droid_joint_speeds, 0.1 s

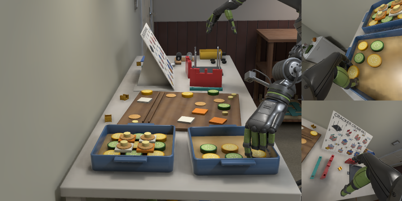R joints 113 7 -87 103 -103 95 -85, 420 71 1117, 0 0 -100, 100 0 0, 96, tips 15 -12 123, 21 106 124, 4 106 125, -13 107 122, -28 104 102. L joints 56 126 -99 82 93 -25 38, 83 799 922, 0 -1 -100, -32 -95 0, 26, tips 16 -18 124, 15 -75 125, 6 -45 64, -10 -42 58, -22 -41 52. Torso joints 412. Base. Camera -110 1729 1367, 45 -84 -31, -88 -47 -2

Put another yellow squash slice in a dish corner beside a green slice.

[0.00, 0.00, 0.00, 0.00, 0.00, 0.00, 0.00, 0.00, 0.000, 0.000, 0.000, 0.000, 0.000, 0.000, 0.000, 0.000, 0.000, 0.000, 0.000, 0.000, 0.000, 0.000, 0.000, 0.00, -0.03, -0.07, -0.01, -0.04, 0.06, 0.06, 0.89, 0.000, 0.000, 0.000, 0.000, 0.000, 0.000, 0.000, 0.000, 0.000, 0.000, 0.000, 0.000, 0.000, 0.000, 0.000, 0.000, 0.000, 0.000, 0.00]
